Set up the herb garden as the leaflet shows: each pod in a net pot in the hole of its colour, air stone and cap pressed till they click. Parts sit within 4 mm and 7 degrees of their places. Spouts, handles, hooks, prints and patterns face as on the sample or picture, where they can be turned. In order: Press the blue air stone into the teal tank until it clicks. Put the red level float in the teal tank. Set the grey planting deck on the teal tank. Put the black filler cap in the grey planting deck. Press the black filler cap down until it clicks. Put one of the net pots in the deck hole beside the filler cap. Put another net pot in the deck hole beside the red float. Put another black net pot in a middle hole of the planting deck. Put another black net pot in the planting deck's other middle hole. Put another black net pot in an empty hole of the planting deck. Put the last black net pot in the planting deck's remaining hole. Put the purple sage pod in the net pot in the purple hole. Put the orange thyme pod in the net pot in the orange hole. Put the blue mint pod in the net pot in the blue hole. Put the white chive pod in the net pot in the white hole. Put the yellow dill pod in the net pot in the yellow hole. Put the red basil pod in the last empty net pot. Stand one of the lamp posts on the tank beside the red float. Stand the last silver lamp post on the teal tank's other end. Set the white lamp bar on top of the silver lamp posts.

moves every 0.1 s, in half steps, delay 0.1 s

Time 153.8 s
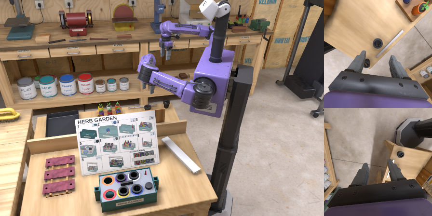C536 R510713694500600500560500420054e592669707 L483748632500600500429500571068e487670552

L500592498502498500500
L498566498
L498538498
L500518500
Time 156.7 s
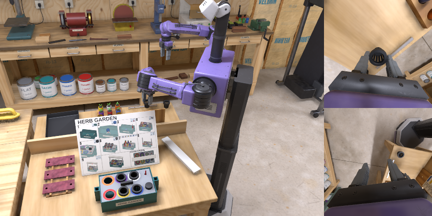C536 R510713694500600500560500420054e592669707 L482766627500600501427499568049e485676547

L483412394498482498500
L481412395498482498500e491430390
L483412396498482498500e499440388
L483414396498482498500e509444388
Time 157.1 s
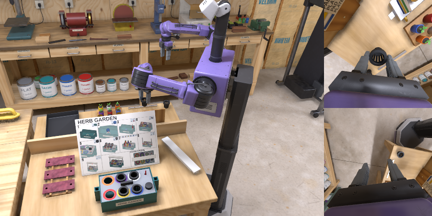C536 R510713694500600500560500420054e592669707 L478748607500600500419499559049e480662529

L481412393498482500500e517446388
L481412393498482500500e525452389
L483412394498482500500
L483412396498482498500
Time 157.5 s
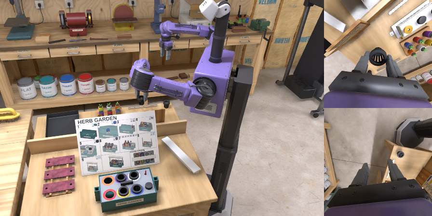C536 R510713694500600500560500420054e592669707 L475732589499600501414499550049e483653508

L483414396498482498500
L481414395498482498500e551478399
L481414393498482498500e555486403
L481416391498482498500e556496409
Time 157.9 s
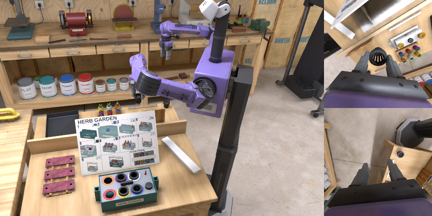C536 R510713694500600500560500420054e592669707 L472716570500600501408499540049e491646489

L481420389498482500500e558502413
L479432383498480500500
L479446377498480500500
L477470369498478498500
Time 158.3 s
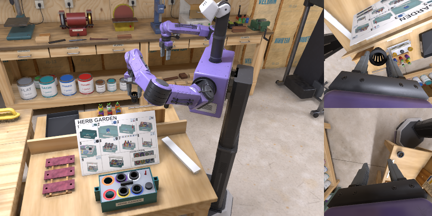C536 R510713694500600500560500420054e592669707 L468702551499600501405499530049e501647473

L475492367498478498500
L475516367498480498500
L477536369498480500500
L477554375498480500500
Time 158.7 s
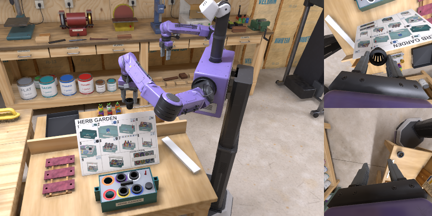C536 R510713694500600500560500420054e592669707 L465699531500600501402500519049e512655459

L479566379498480500500
L479570381498482500500
L479572381498482500500
L479574381498482498500
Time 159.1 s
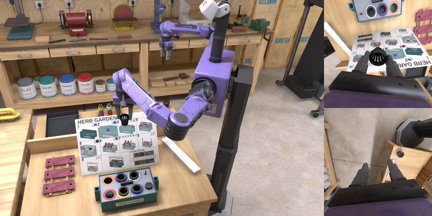C536 R510713694500600500560500420054e592669707 L461709506500600501400500506049e522672451

L479574381498482498500
L481574381498482500500
L481572381498482500500
L481574381498482500500
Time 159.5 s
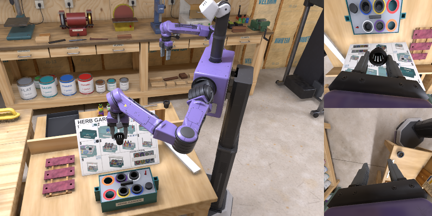C536 R510713694500600500560500420054e592669707 L457722486500600501400500495049e530685448

L479574381498482500500
L479574381498482500500
L481572381498482500500
L481574383498482500500
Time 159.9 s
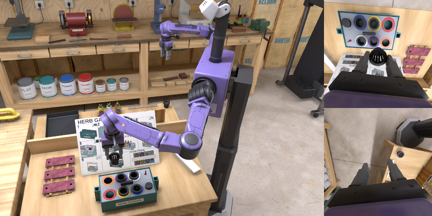C536 R510713694500600500560500420054e592669707 L453735465500600501401500484049e534691448

L483574394498484500500
L488568422
L493558454498494502500
L497540480
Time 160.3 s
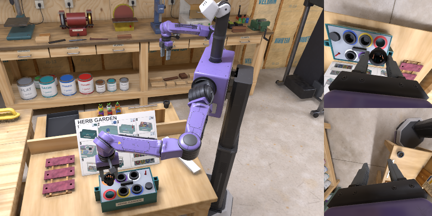C536 R510713694500600500560500420054e592669707 L450747447501600501403501475049e533692448

L500522492
hold
hold
hold
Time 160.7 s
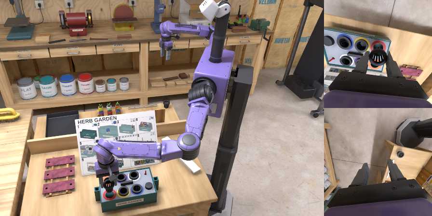C536 R510713694500600500560500420054e592669707 L450753445500600500404500474049e533693448

L498518500
L498538500
L498556500
L498564500
